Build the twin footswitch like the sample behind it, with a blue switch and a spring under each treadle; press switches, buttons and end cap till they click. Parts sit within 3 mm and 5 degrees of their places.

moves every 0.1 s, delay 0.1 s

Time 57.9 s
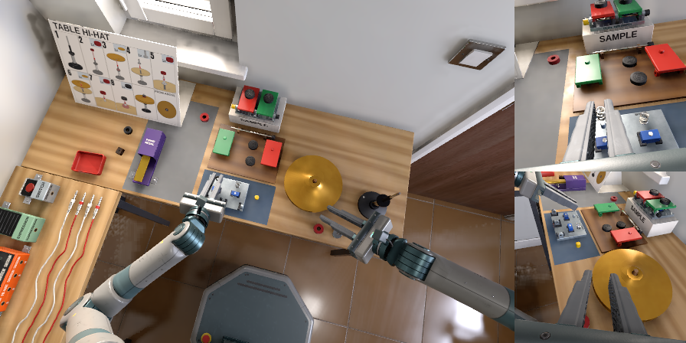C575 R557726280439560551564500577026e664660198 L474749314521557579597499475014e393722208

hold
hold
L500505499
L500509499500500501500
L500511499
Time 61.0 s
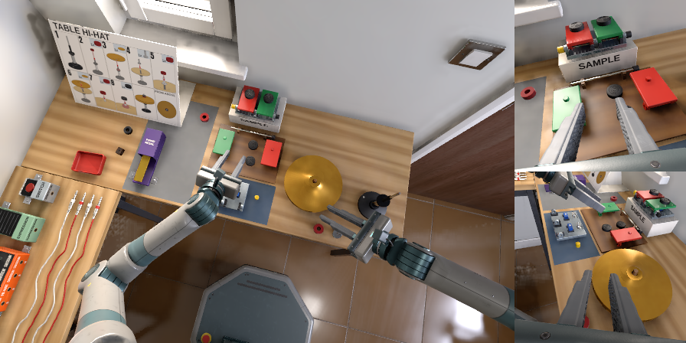C575 R557726280439560551564500577026e664660198 L491744333531558576593500462047e402722230

L538504543500510500500
L531510535500508500500
L520516522
L510518511
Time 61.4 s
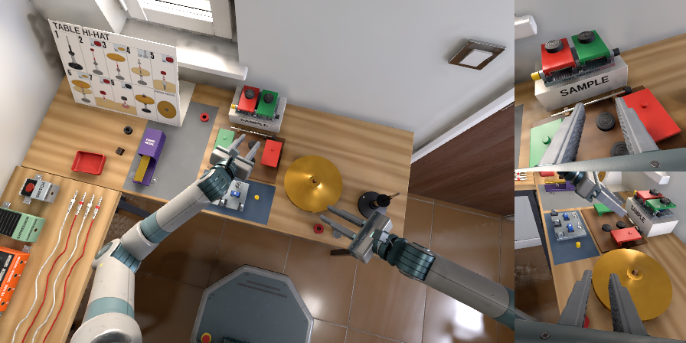C575 R557726280439560551564500577026e664660198 L502746346538558572588500453047e410719244

L503515503
hold
hold
hold
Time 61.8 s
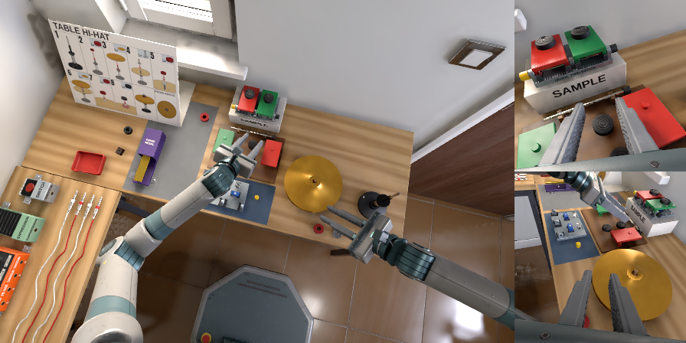C575 R557726280439560551564500577026e664660198 L504750348539558572588500452047e412720246

hold
hold
L499505499
L499510499
L499517499
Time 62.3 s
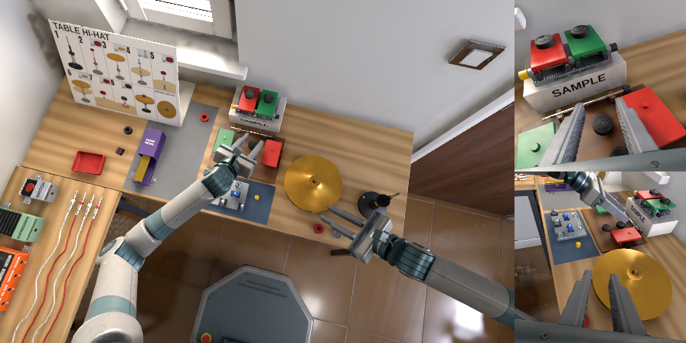C575 R557726280439560551564500577026e664660198 L504751348539558572588500452047e412720246

L500519500e506505494
L500518499e506505494
L499514499e506505495
L499509499
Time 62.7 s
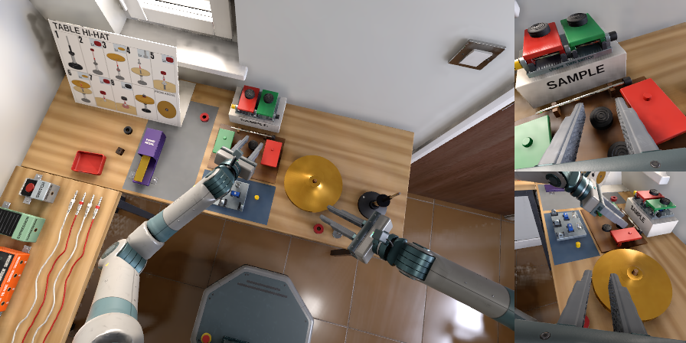C575 R557726280439560551564500577026e664660198 L504756348540558572588500452047e413721244

hold
L499502500
hold
hold
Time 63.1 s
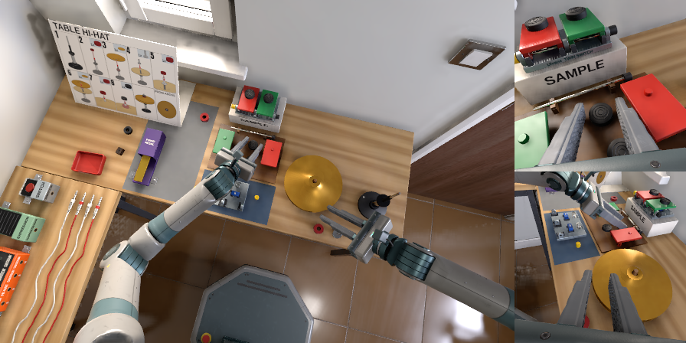C575 R557726280439560551564500577026e664660198 L504759348539558572588500452047e414722243

hold
L500499499500500500460
L500499499500500500460
L500499499500500500465
hold
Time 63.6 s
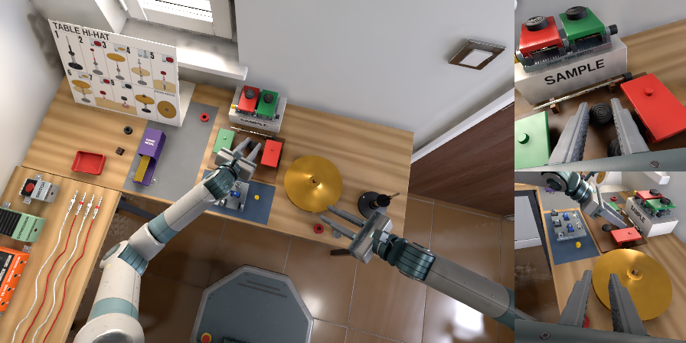C575 R557726280439560551564500577026e664660198 L504759348539558572588500452034e414722243

L499497499
L500486499
L502472498500501500500
L517461494500503500500
L533458488500506500500e510494519
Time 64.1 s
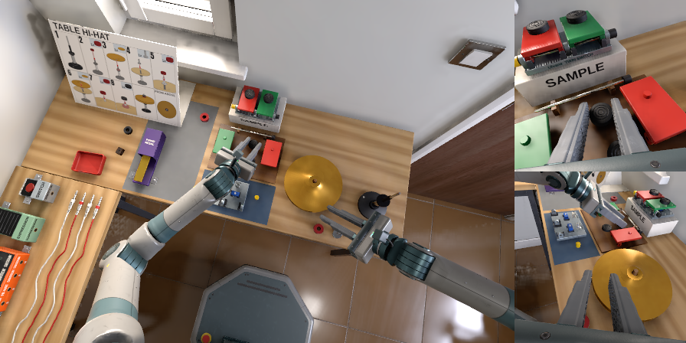C575 R557726280439560551564500577026e664660198 L504756348540558572588500452034e413721244

L547468483500508500500e521498516
L550482482500509500500e526502512
L538500485e521504505
L523512491e514505500
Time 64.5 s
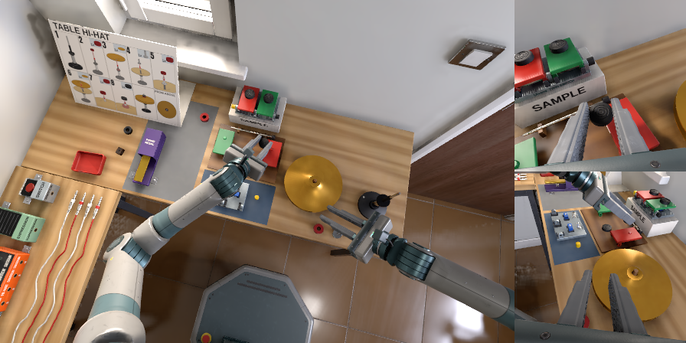C575 R557726280439560551564500577026e664660198 L516746344544558569584500446034e417720249

L509514495e506504498
L503509498500501499500e503502498
hold
hold
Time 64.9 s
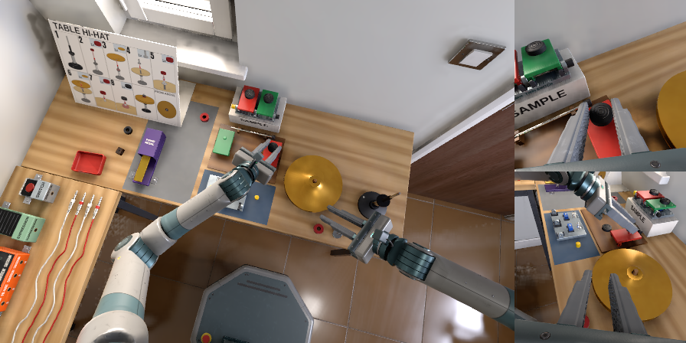C575 R557726280439560551564500577026e664660198 L522749342546558567582500443034e421721248

hold
hold
L499502499
L499505499
L499506499
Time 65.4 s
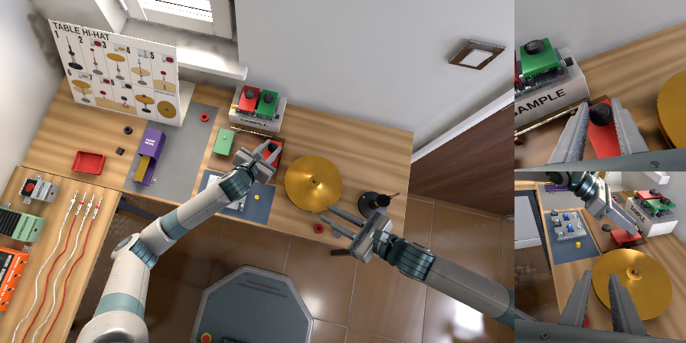C575 R557726280439560551564500577026e664660198 L522749342547558567582500443034e421721248

L499506499
L499505499
L499505499
hold
